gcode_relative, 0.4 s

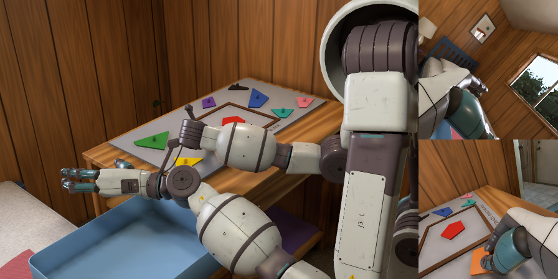R 628 -189 37, 53 -53 -67, -74 -68 -5, 1, tips 21 42 154, 24 73 156, 9 54 93. L 632 385 238, 95 -26 -18, -29 -94 -16, 119, tips 21 13 152, 30 -130 154, 6 -130 154. Base. Camera -173 1083 865, 48 -73 -48, -85 -53 -4

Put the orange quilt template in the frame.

T1 G91 G1 X-0.1 Y0.1 Z4.7 A0.0 B0.0 C0.0 S0.0
T1 M100 (thumb) 0.2 11.5 -3.1
T1 M100 (index) 2.6 -11.8 -5.2
T1 M100 (middle) 0.0 0.0 -7.2
